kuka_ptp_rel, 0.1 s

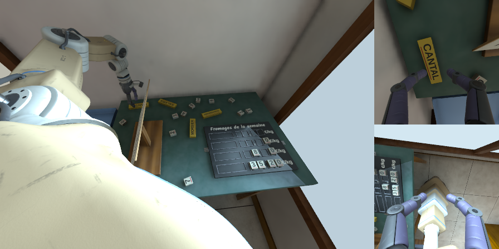R joints 142 41 -127 119 -73 32 -69, 335 -307 1126, 0 -2 -100, -65 -76 1, 40, tips 0 -29 146, 0 28 147. L joints 97 70 -125 53 -68 19 117, 308 661 914, 0 0 -100, -76 -66 0, 41, tips 0 29 146, 0 -28 147. Torso joints 570. Base. Head 40 52. Camera 75 50 1431, 47 39 -79, 64 -77 0

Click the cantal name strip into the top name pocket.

R: PTP_REL {A1 0.02, A2 0.02, A3 0.02, A4 0.05, A5 -0.01, A6 0.00, A7 0.04}
R: GRIP(39.9)
L: PTP_REL {A1 -1.58, A2 -1.23, A3 0.51, A4 -2.43, A5 0.43, A6 1.13, A7 2.42}
L: GRIP(41.2)
